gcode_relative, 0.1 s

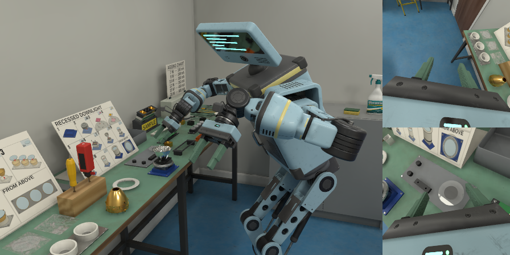R 523 -320 70, 69 15 -70, 21 -98 0, 90. L 480 524 276, 63 41 -65, 55 -84 0, 60. Base. Camera 670 1394 647, -18 -94 -29, -98 19 -3

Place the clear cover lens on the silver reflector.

T1 G91 G1 X0.2 Y-0.1 Z-0.6
